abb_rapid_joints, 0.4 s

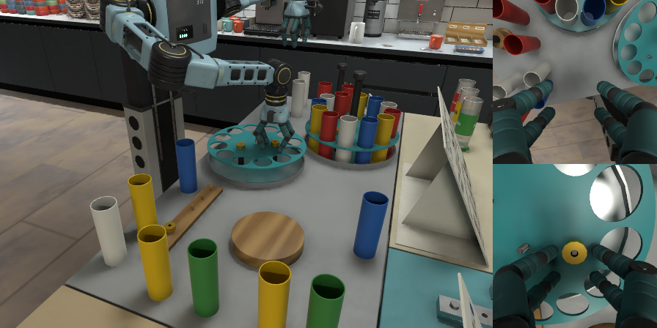R joints 73 21 -92 88 -106 81 -125, 460 -36 88, 0 1 -100, 97 24 0, 37, tips 19 -27 131, 19 27 131, -19 26 131, -19 -26 131. L joints 120 77 -100 130 -72 101 -38, 348 272 331, 0 0 -100, -5 -100 0, 50, tips 19 33 131, 19 -33 131, -19 -33 131, -19 33 131. Torso joints 757. Base. Camera 969 -907 593, -50 71 -50, 82 58 0
T_ROB_R: MoveAbsJ [72.7,20.7,-92.5,87.6,-105.8,80.6,-125.2], vmax, fine, tool0;
T_ROB_R: g_MoveTo 37.2;
T_ROB_R: Set_thumb [18.5,-26.7,131.1];
T_ROB_R: Set_index [18.6,26.7,130.9];
T_ROB_R: Set_middle [-18.6,26.4,130.8];
T_ROB_R: Set_ring [-18.6,-26.4,131.2];
T_ROB_L: MoveAbsJ [120.3,76.7,-99.6,130.1,-71.9,100.8,-38.2], vmax, fine, tool0;
T_ROB_L: g_MoveTo 50.0;
T_ROB_L: Set_thumb [18.6,33.0,131.1];
T_ROB_L: Set_index [18.6,-33.2,130.8];
T_ROB_L: Set_middle [-18.6,-33.0,131.2];
T_ROB_L: Set_ring [-18.6,32.9,131.0];
Set_torso [757.4];
Set_base [0.0,0.0,0.0];

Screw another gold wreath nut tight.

T_ROB_R: MoveAbsJ [74.1,19.6,-94.0,85.6,-104.3,79.2,-149.6], vmax, fine, tool0;
T_ROB_R: g_MoveTo 37.1;
T_ROB_R: Set_thumb [18.5,-27.0,130.7];
T_ROB_R: Set_index [18.6,26.5,130.9];
T_ROB_R: Set_middle [-18.6,26.4,130.5];
T_ROB_R: Set_ring [-18.6,-26.1,130.7];
T_ROB_L: g_MoveTo 50.1;
T_ROB_L: Set_thumb [18.6,32.6,131.3];
T_ROB_L: Set_index [18.6,-33.2,130.7];
T_ROB_L: Set_middle [-18.6,-33.0,130.6];
T_ROB_L: Set_ring [-18.6,33.2,131.0];
Set_base [-0.1,0.1,0.0];
